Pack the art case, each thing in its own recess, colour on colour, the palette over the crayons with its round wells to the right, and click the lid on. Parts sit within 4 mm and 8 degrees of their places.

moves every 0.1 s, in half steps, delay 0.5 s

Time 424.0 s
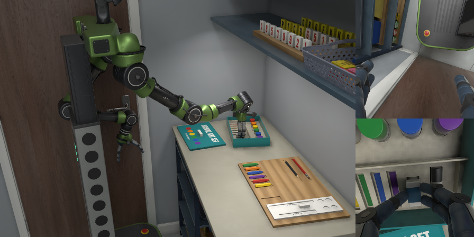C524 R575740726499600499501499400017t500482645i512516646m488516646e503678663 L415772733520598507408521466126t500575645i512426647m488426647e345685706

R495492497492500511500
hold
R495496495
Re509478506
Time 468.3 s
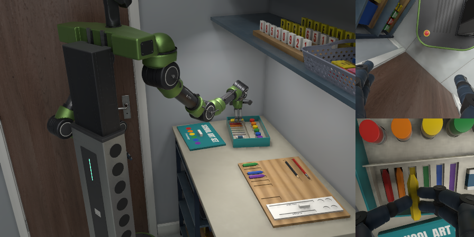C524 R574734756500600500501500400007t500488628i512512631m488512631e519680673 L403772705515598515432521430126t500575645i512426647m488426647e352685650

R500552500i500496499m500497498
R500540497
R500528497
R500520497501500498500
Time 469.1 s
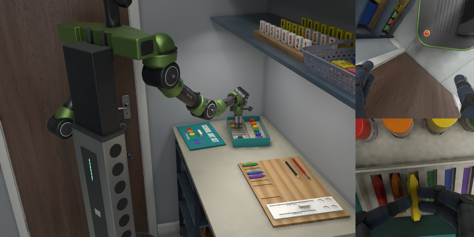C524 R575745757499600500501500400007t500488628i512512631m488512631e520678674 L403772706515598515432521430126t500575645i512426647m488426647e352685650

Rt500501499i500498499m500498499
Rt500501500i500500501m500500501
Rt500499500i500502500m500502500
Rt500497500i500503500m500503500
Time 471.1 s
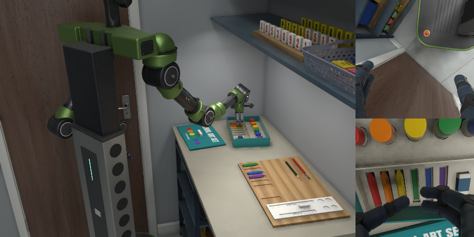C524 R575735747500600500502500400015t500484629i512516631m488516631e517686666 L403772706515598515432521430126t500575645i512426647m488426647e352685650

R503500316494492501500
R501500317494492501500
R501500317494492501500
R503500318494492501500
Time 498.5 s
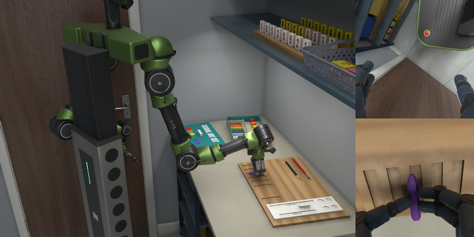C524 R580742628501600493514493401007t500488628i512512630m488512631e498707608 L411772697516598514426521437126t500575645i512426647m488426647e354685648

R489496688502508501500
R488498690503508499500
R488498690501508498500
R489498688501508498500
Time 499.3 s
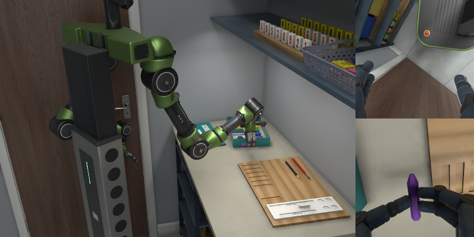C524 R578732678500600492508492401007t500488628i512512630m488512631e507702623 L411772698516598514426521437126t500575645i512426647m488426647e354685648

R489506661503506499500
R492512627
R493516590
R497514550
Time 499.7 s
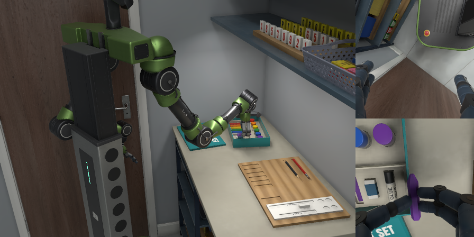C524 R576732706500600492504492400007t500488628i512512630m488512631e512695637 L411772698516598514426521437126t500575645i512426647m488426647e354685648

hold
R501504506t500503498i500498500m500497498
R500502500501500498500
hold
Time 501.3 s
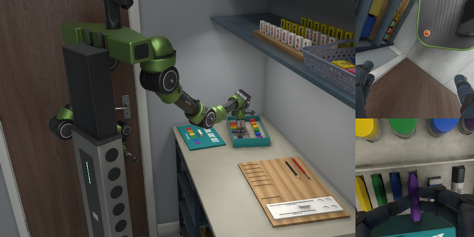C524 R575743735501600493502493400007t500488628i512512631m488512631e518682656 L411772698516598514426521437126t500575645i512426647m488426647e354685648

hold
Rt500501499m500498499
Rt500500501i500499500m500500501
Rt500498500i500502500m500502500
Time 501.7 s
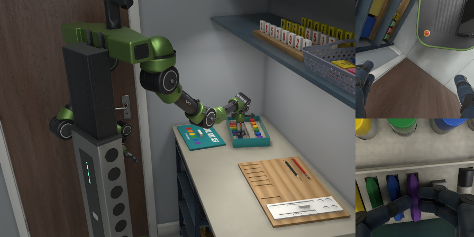C524 R575747735501600493502493400007t500488628i512512631m488512631e518681656 L411772698516598514426521437126t500575645i512426647m488426647e354685648

Rt500497500i500503500m500503500
hold
R499500497t500499500
R499488497
R499468494t500501500i500502501m500502501
R505444477i500502500m500502500
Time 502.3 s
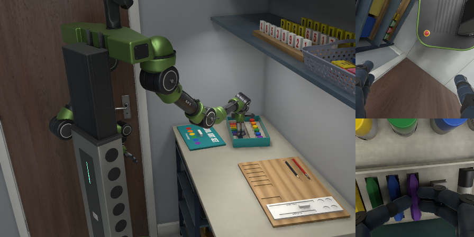C524 R575747735501600493502493400008t500487628i512512631m488512631e518681657 L411772698516598513426521437126t500575645i512426647m488426647e354685648

R512424446t500499501
R520424407
R530438368498498499500t500498501
R536460343499498497500
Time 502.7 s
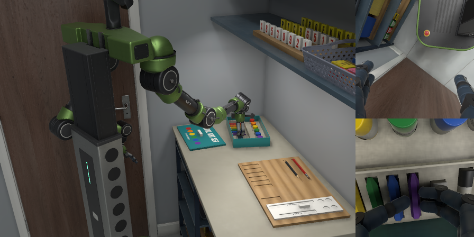C524 R575746735501600493502493400012t500485628i512515631m488514631e518681657 L411772698516598514426521437126t500575645i512426647m488426647e354685648

R541480328499496497500i500499500
R542492323
R541496321499496497500
R541498321499496497500
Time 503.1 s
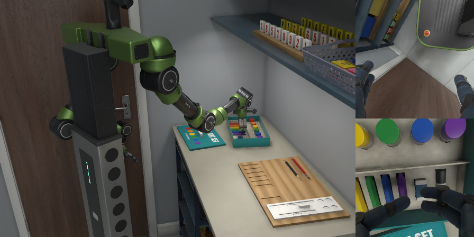C524 R577736727501600494502494400014t500485629i512516631m488516631e517685652 L411772698516598513426521437126t500575645i512426647m488426647e354685648

R541498321499496497500
R541498321499496497500
R541498321501494498500
R540500322
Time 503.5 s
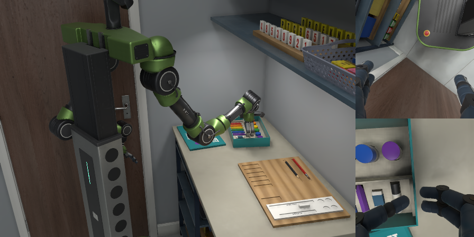C524 R583733702503600494503494400015t500484629i512515631m488516631e515693639 L411772698516598514426521437126t500575645i512426647m488426647e354685648

R540500322499494497500
R540498322
R540498322500496496500
R540498322500496496500
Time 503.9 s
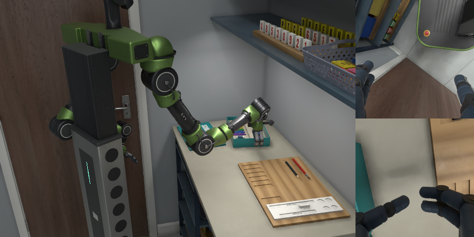C524 R590732675504600494505494400015t500484629i512515631m488516631e513699626 L411772698516598514426521437126t500575645i512426647m488426647e354685648

R540498322501494494500
R540498322500494493500
R541498321499496490500
R540498322499496490500
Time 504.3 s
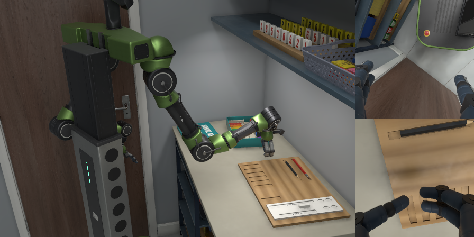C524 R596733648506600495508495400015t500484629i512515631m488516631e513700616 L411772697516598514426521437126t500575645i512426647m488426647e354685648

R540498322499496490500
R540498322498496492500
R542498323
R539500328498496496500
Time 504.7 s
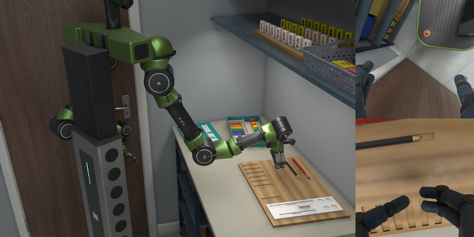C524 R603733621509600496511496401015t500484629i512515631m488516631e516700607 L411772697516598514426521437126t500575645i512426647m488426647e354685648

R537504339
R530508368499498502500
R520514407500500507500
R512512444501500510500
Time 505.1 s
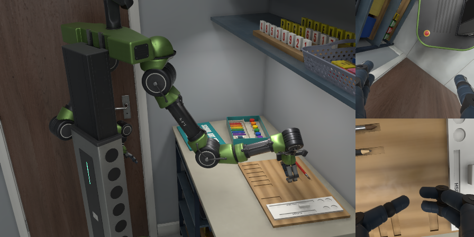C524 R609733594514599497512495401015t500484629i512515631m488516631e521697597 L411772697516598514426521437126t500575645i512426647m488426647e354685648

hold
R502502489
hold
hold
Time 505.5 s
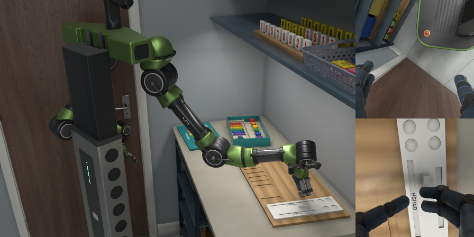C524 R615734570514599497514495401015t500484629i512515631m488516631e529689586 L411772697516598514426521437126t500575645i512426647m488426647e354685648

hold
hold
hold
hold
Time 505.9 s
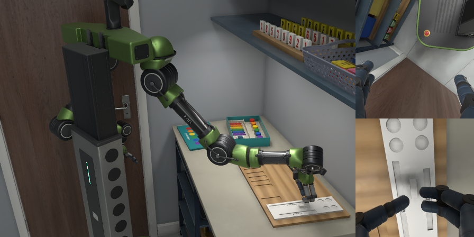C524 R616735565510599497514496401015t500484629i512515631m488516631e533685582 L411772697516598514426521437126t500575645i512426647m488426647e354685647

R495498504
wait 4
R500506500501500506500t500498501i500502500m500501500
R502516501503500514500
R503536502504500517500
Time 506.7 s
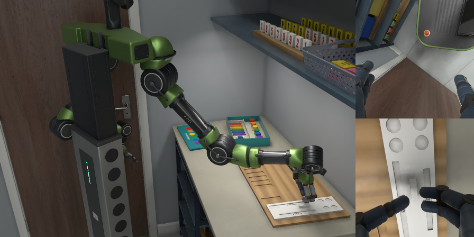C524 R616736565510599497514496401015t500484629i512515631m488516631e533685582 L411772697516598514426521437126t500575645i512426647m488426647e354685648

R502554501504500517500t500499500m500501500
R500558500503500511500
R497550501
R496532502
hold
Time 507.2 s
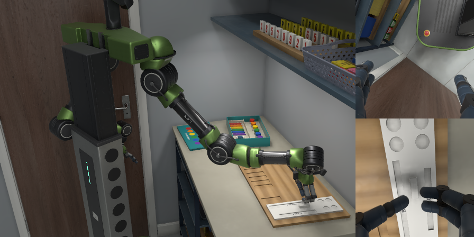C524 R616736565508600498514497401017t500483630i512516631m488517631e534683581 L411772697516598514426521437126t500575645i512426647m488426647e354685648

R497504501
hold
hold
hold
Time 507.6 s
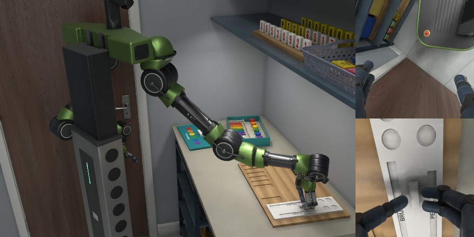C524 R616745565500600500514500401018t500482630i512517631m488517631e539678580 L411772697516598514426521437126t500575645i512426647m488426647e354685648

Rt500505500i500495500m500495500
hold
Ri500495500m500495500
Rt500500501i500499499m500499499
Rt500503498i500497498m500497498
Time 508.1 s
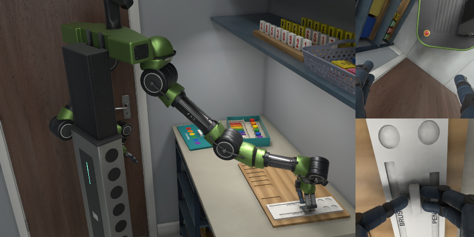C524 R616747565500600500514500401018t500482629i512517631m488517631e539678580 L411772697516598514426521437126t500575645i512426647m488426647e354685648

Rt500507495i500494496m500495496
Rt500510494i500492496m500492496
Rt500509495
R497490501499500494500
R497476501497500486500
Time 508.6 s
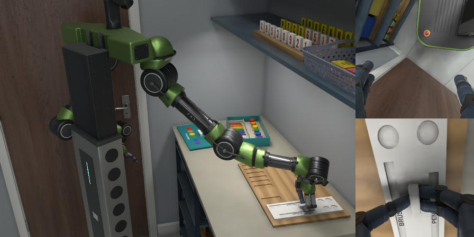C524 R616747565500600500514500401011t500486629i512514631m488514631e539678580 L411772697516598514426521437126t500575645i512426647m488426647e354685648

R496456502493500474500
R492434505490500459500
R489412514488500450500
R484392525488500450500
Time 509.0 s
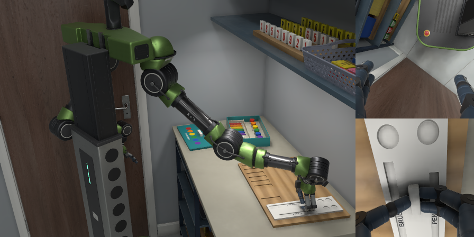C524 R616747565500600500514500401009t500487628i512513630m488513630e539678580 L411772697516598514426521437126t500575645i512426647m488426647e354685648

R481384549492500460500
R476388580498498473500
R470408609503498483500
R467436633506498483500
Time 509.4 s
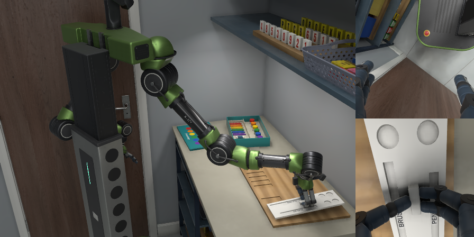C524 R617741565514599496514494401009t500487628i512513630m488513630e533685582 L411772697516598514426521437126t500575645i512426647m488426647e354685647

R462462644508498479500
R460482652510496476500
R462492641508488472500
R466496623497470470500
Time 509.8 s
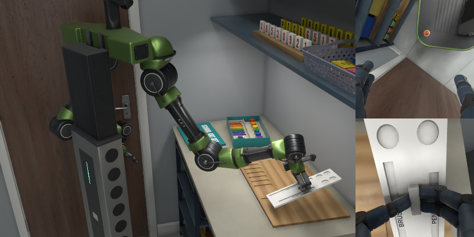C524 R614724573534594492512487402009t500487628i512513630m488513630e521695588 L411772697516598514426521437126t500575645i512426647m488426647e354685648

R472498602487456468500
R476500588477444469500
R475502581472440469500
R476502580469436471500
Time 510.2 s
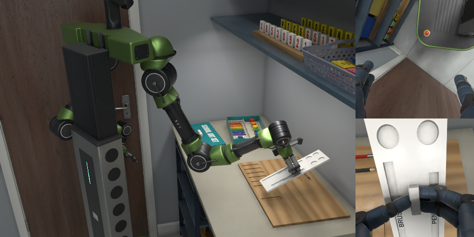C524 R610718595544590496512490401009t500487628i512513630m488513630e512701596 L411772697516598514426521437126t500575645i512426647m488426647e354685648

R477500582467436470500
R477500582466438472500
R477498582466438472500
R477500582465438473500
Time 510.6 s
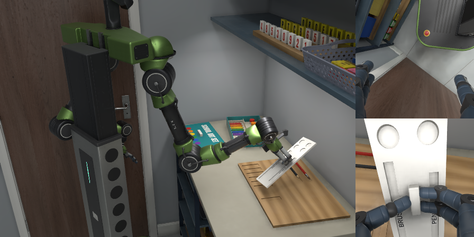C524 R606718611558582502531480407009t500487628i512513630m488513630e502705602 L411772697516598514426521437126t500575645i512426647m488426647e354685648

R478498585462438474500
R478500585459440475500
R477500587459440475500
R477500587458440476500
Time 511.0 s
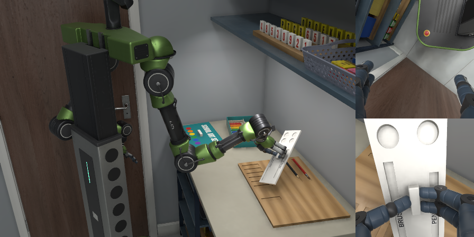C524 R603718623568573509554459427009t500487628i512513630m488513630e497707605 L411772697516598514426521437126t500575645i512426647m488426647e354685648

R477498587458440476500
R479498586456440480500
R479498586456440480500
R478498588455440481500
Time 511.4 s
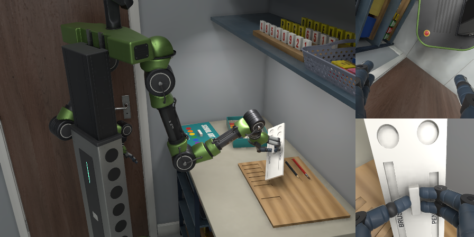C524 R600718636573566518566438457009t500487628i512513630m488513630e494707608 L411772697516598514426521437126t500575645i512426647m488426647e354685648

R478498588455440481500
R478498588456440480500
R478498588457440478500
R478498588457440478500
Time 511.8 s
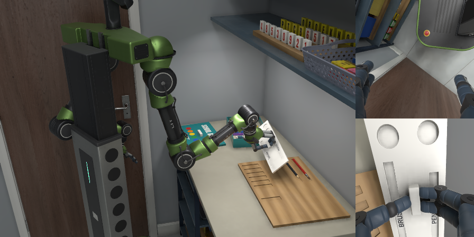C524 R597718650574562527565425494009t500487628i512513630m488513630e493708611 L411772697516598514426521437126t500575645i512426647m488426647e354685648

R478498588457440478500
R478498585455442481500
R479496586454442483500
R480496584453442485500
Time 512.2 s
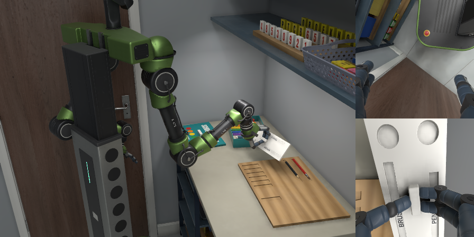C524 R594718663570562535554422531009t500487628i512513630m488513630e494707615 L411772698516598514426521437126t500575645i512426647m488426647e354685648

R480496584454440488500
R480496584452440489500
R479496583454440490500
R481496583453440492500
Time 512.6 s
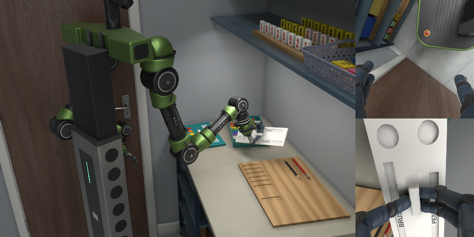C524 R591718677565564542530428562009t500487628i512513630m488513630e495706620 L411772698516598514426521437126t500575645i512426647m488426647e354685648

R481496583455438493500
R483496581455438493500
R482496578455438496500
R482494578456438499500
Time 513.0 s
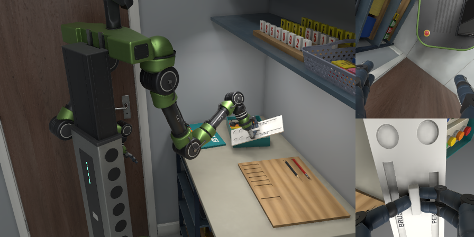C524 R589718690555571544503445584009t500487628i512513630m488513630e498704627 L411772698516598514426521437126t500575645i512426647m488426647e354685648

R483494577457438501500
R483494577456438503500
R484496575456436506500
R484496575458436507500
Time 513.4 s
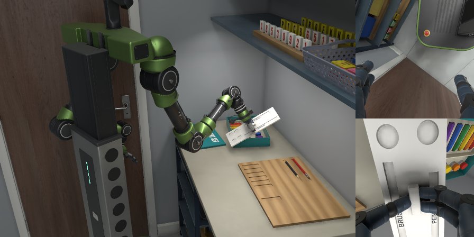C524 R586718703544579542473467590009t500487628i512513630m488513630e502700635 L411772698516598514426521437126t500575645i512426647m488426647e354685648

R484498575460436508500
R484502575462434507500
R484506575464432508500
R484512575467432508500
